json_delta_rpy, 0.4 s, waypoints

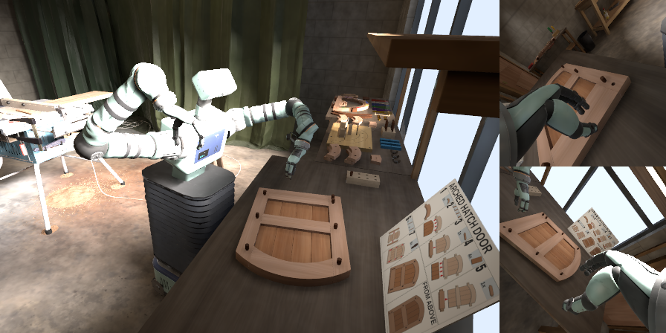R 401 -385 347, 0 0 -100, 96 29 0, 59, tips 12 3 104, 18 75 105, 3 75 105. L 533 56 100, -5 1 -100, -8 100 2, 26, tips 13 -20 105, 20 -59 105, 6 -59 105. Base. Camera 968 -934 641, -49 76 -43, 84 55 1

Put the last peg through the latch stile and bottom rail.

{"right": {"position": {"x": 0.0, "y": -0.7, "z": -0.3}, "grip": 0.72, "thumb": {"thumb_x": 0.2, "thumb_y": -0.5, "thumb_z": -0.1}}, "left": {"position": {"x": 68.9, "y": 104.1, "z": 0.2}, "rotation": {"roll": -0.2, "pitch": -1.1, "yaw": 29.2}, "thumb": {"thumb_x": 0.2, "thumb_y": 0.2, "thumb_z": 0.0}, "index": {"index_x": 0.0, "index_y": -0.1, "index_z": 0.0}, "middle": {"middle_x": 0.0, "middle_y": -0.1, "middle_z": 0.0}}, "base": {"forward": 0.0, "left": 0.1, "turn_left": 0.0}}
